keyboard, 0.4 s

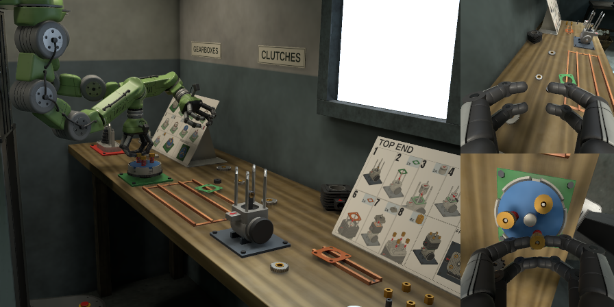R -348 469 1900, 0 100 0, -77 0 -64, 14, tips 17 -14 130, 18 16 129, -18 5 129, -18 -5 129. L -85 348 1956, 60 54 -59, -70 0 -72, 28, tips 18 22 130, 18 -22 130, -18 -22 131, -18 22 130. Base. Camera 548, 0 23 97, 100 -1 0

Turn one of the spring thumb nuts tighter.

R> d1 w1 e4 x14 L> x1
